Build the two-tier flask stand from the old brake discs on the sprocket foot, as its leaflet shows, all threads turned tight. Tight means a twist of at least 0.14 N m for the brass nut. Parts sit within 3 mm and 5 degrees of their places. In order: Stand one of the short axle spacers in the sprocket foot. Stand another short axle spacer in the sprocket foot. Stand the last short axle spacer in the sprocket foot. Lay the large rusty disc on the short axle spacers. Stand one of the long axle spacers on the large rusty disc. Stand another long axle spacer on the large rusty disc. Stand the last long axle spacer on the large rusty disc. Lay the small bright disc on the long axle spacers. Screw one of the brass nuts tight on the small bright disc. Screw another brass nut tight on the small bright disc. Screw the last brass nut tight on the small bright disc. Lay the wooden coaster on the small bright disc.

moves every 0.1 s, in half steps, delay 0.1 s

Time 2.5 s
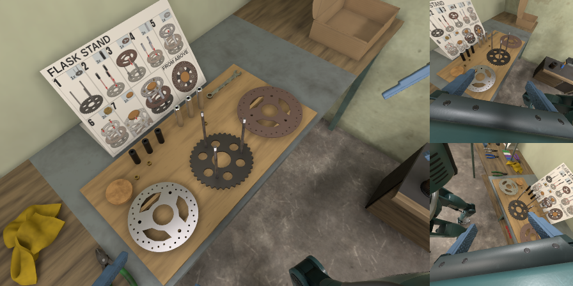C559 R576595311427567485446458573110e665615313 L477610259526553580593509464110e458627154

hold
R500494500 L500494500
R500480500e500480500 L500480500e500480500
R500464500e500464500 L500464500e500464500
R500452500e500452500 L500452500e497452501
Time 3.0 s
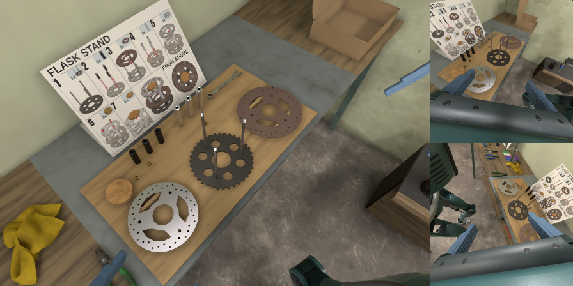C559 R576591311427567485446458573110e665611313 L477606259526553580593509464110e458622154

R500448500e502446501 L500448500e495450502
R500452500e502450501 L500452500e497452501
R500462500e498462499 L500462500e503462499
R500478500e496482498 L500478500e508476498
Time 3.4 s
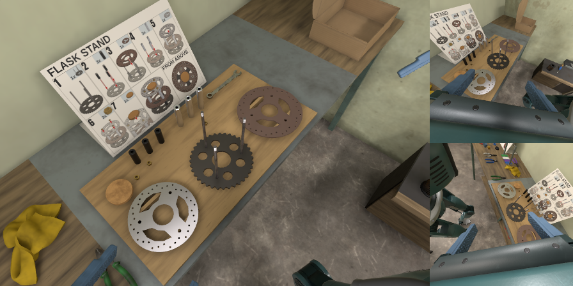C559 R576581311427567485446459573110e665601313 L477596259526553580593509464110e458613154

hold
hold
hold
hold
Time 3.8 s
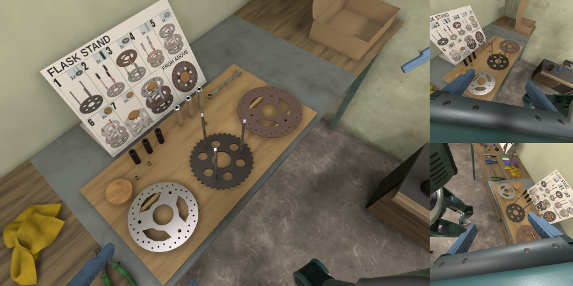C559 R576580311427567485446458573110e665600313 L477596259526553580593509464110e458612154

L500498500
B501499501
B504494504
B508488509
B512481515
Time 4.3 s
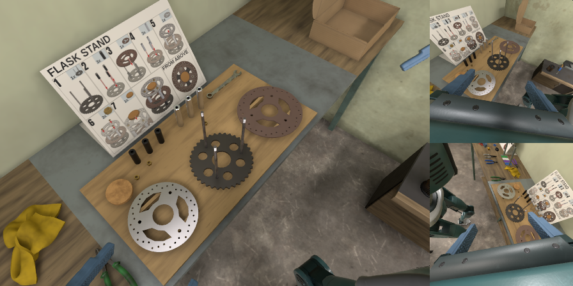C559 R576580314428567484445458573110e665600317 L478595260525553581593509465110e460612155

B516476519
B519472522
B521468525
B523466528
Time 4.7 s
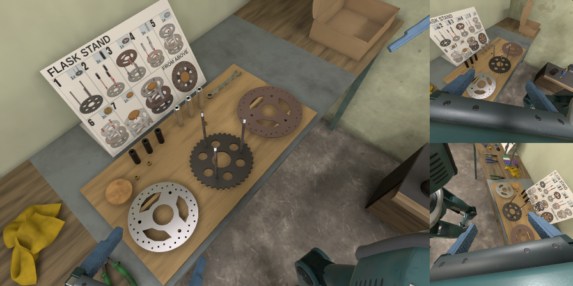C559 R575580327429567479441458569110e663600335 L480595267520553582595509471110e469612161

B524464529
B524464528
B523466527
B521469525
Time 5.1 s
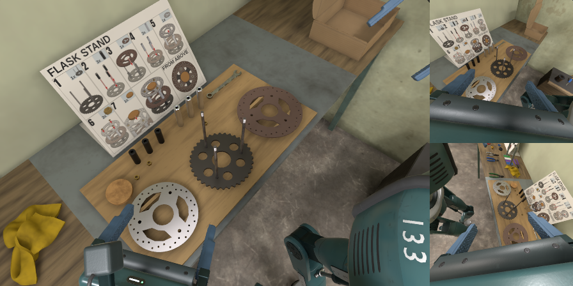C559 R573580344431567473436459564110e660600360 L483595277513553584597509479110e481612170

B519472523
B516476519
B512481515
B508487510
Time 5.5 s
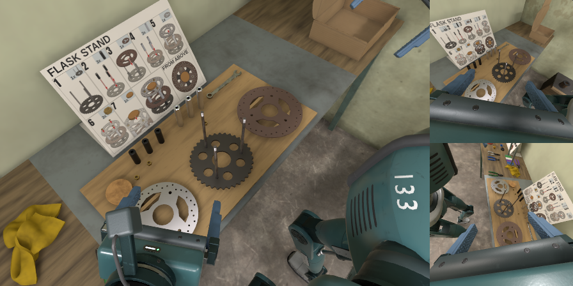C559 R570580356432567469432459560110e656600376 L484595283509553584598509484110e488612177

hold
hold
hold
hold
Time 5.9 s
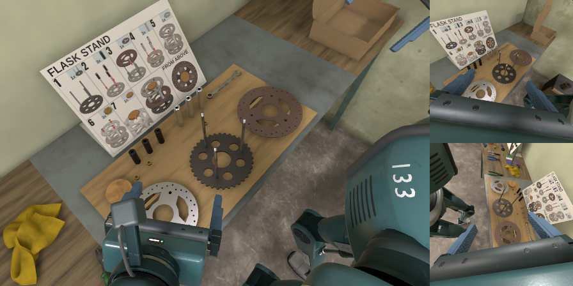C559 R569580357433567469431458560110e655600378 L484595284508553584598509485110e489612178

hold
hold
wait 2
E508502
E522506
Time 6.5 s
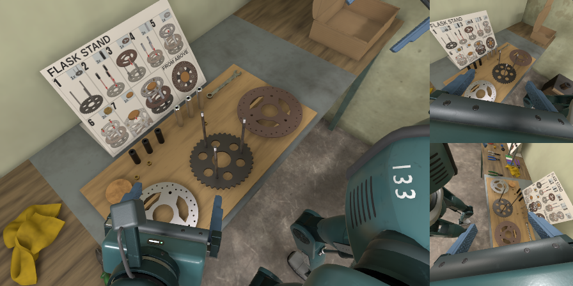C559 R569580357432567469431458560110e655600378 L484595284508553584598509485110e489612178

E532509
E527507
hold
hold
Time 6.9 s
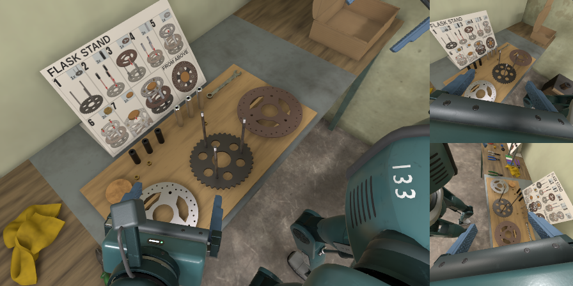C559 R569580357432567469431458560110e655600378 L484595284508553584598509485110e489612178

hold
hold
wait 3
Le498512510
L499500501e495526521
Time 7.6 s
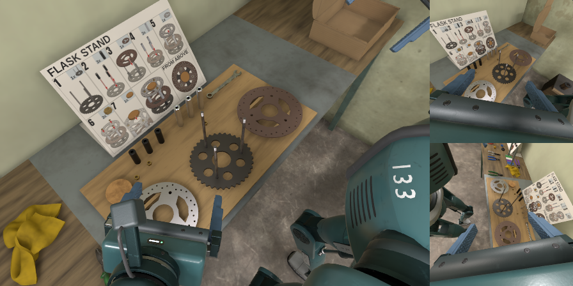C559 R569580357432567469431458560110e655600378 L484595284508553584598509485110e489612179

Le492536529
Le491538532
R500500500500500500460 L500500500500500500460e493538536
R496502504499506499460 L496506514499496499460e489514526
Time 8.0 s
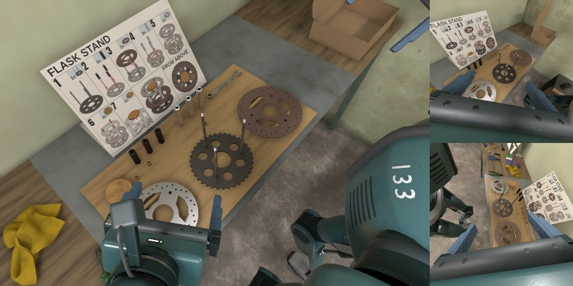C559 R569580357432567469431459560109e655600378 L484595284508553584598509485110e487620185

R490508512497514497460 L487518536494490497460e474476510
R486514518493520495460 L479528554489486497460
R485518519492524494460 L474536561489484497460
R485520519493524495460 L473540562490482495460e454440518
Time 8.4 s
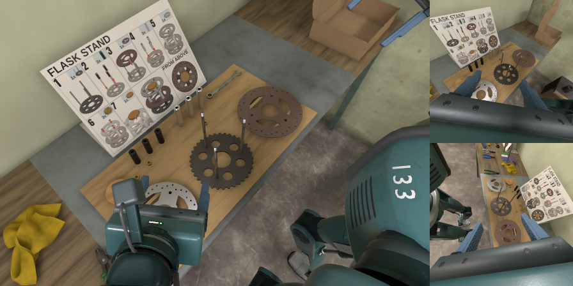C559 R567582360431568474437462568073e656600378 L481600292503558582599507492075e480611186

R485520519495526494467 L471542564490482495462e454480547
R485522522493526493500 L471542567490480495500
R483524523492528494500 L473546571489480497500
R482526525492532494500 L471552578487478495500
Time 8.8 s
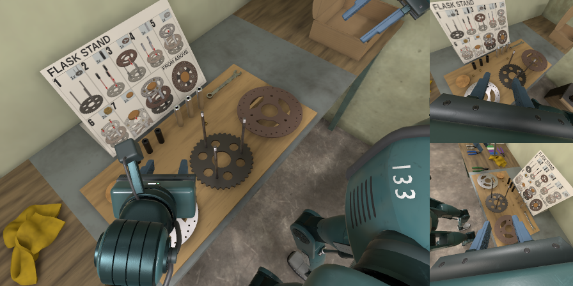C559 R564587364431570484449469580037e657599378 L475608305494563577600503505039e471612200

R480530526490534492500 L469558585485476495500
R480530526490534492500 L466560588483476494500
R482532527490534492500 L466560588485476495500
R482530527490536492500 L466558585485474495500
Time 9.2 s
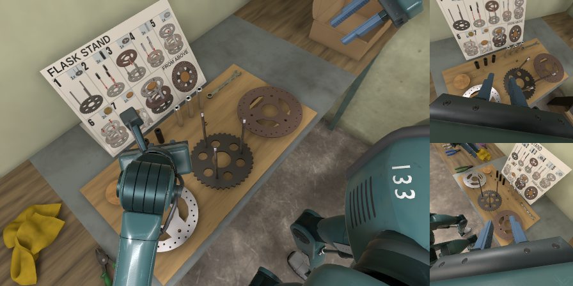C559 R560593369432573495469477592036e658595377 L467620323485571568598500522033e468620224

R480530526490536492500 L468560583486474494500
R480530526490536492500 L466562582486474494500
R483530526490534492500 L466568579485474495500
R483530526490534492500 L470574574485474495500
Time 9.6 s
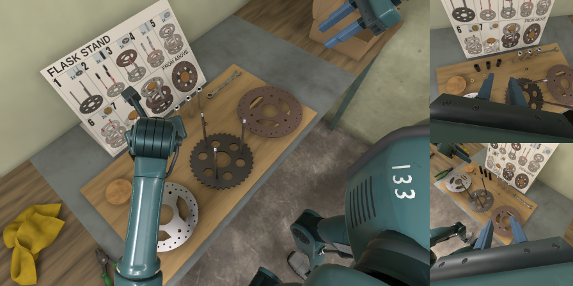C559 R556600375437578507493485599036e660583378 L460632340477579557592499539033e470623244

R482530525490534492500 L473580568486474494500
R482530525490536492500 L476582563487478495500
R482530525490536492500 L479576554492482497500
R482532525489534491500 L484562542496490498500
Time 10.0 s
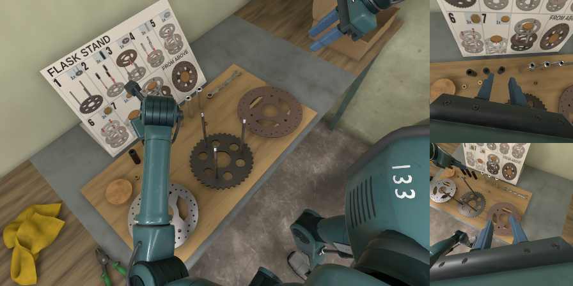C559 R552606380445582517518492598036e656561378 L454649354472585544584500554033e475623260

R483530523489534491500 L489544529
R483530523490534492500 L495522515
R483530523490536492500
R485532522490536492500
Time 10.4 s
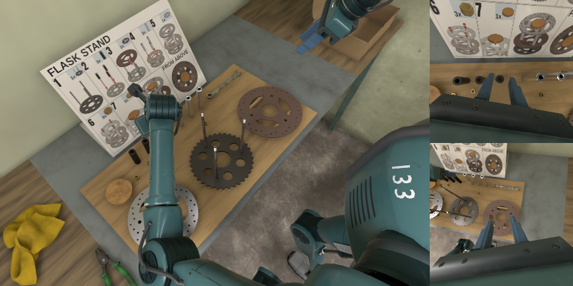C559 R549613385456587523541497591036e644546379 L452656360471586542582500557033e477624263

R485534519490534492500 L500500500
R485534519490534492500
R488536519490534492500
R485542519490532492500
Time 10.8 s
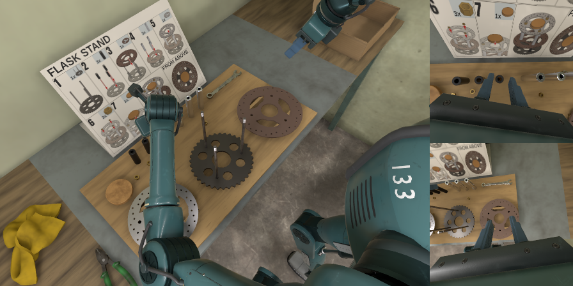C559 R546620390468591527563500578036e631540381 L452656360471586542582500557033e477624263

R483548520492526494500e440502517
R483546520497516497500e452512519
R486538518e468512513
R492520510500500500500
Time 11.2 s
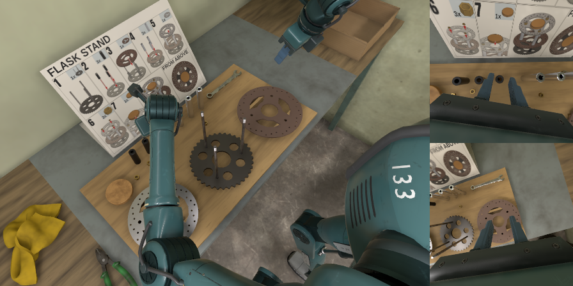C559 R542629394476593527575500567036e620541384 L452656360471586543582500557033e478624263

hold
hold
R500500500
L499506501
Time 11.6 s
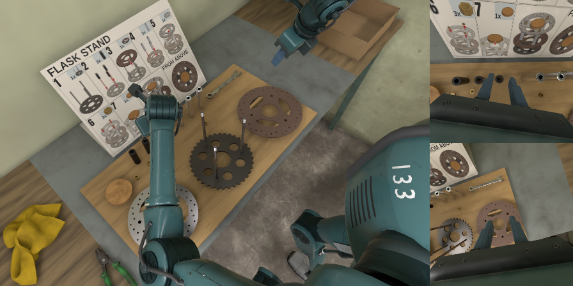C559 R542631395476593527574500567036e620541384 L452656360471586543582500557033e478624263

L496526501
L496546501
L496548501
L497536503
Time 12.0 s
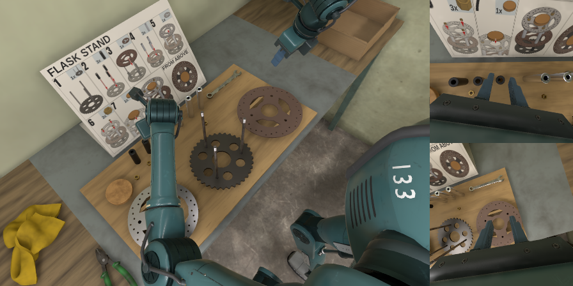C559 R542631395476593527574500567036e620541384 L452662360471586542582500557033e479626263

L499518501
hold
hold
L500500500500500500468
